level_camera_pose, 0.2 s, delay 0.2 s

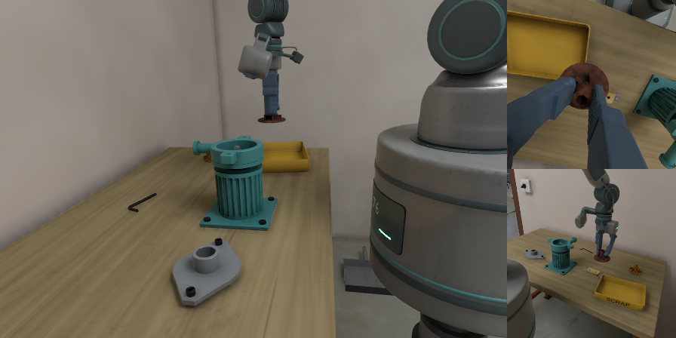R 40 138 897, 0 100 -1, -19 -1 -98, 23. Camera 1121, -2 32 95, 100 5 0
R510535474500600499481499402023

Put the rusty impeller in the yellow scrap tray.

R516548494500600500481500402000
